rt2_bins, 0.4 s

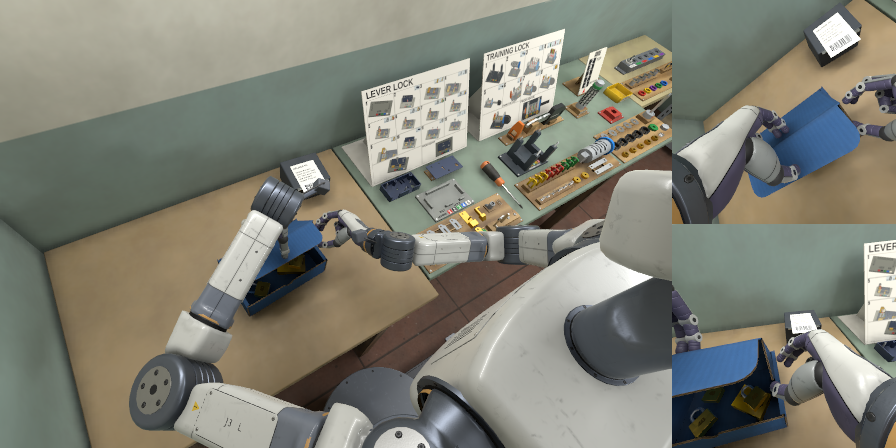R 503 -27 123, 41 54 -73, 85 -51 10, 32, tips 15 23 124, 24 70 125, 7 70 125, -10 41 66, -21 39 59. L 511 101 195, -32 2 -95, -94 4 33, 53, tips 15 -13 124, 24 -81 125, 6 -81 125, -10 -40 66, -22 -39 60. Base. Camera 170 309 934, 35 -40 -84, -61 -78 12

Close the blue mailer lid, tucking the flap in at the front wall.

0 147 126 119 106 154 174 170 128 128 128 128 128 128 128 128 128 128 128 128 128 128 128 127 128 126 128 119 129 117 128 128 128 128 128 128 129 128 128 128 128 128 128 128 128 128 128 128
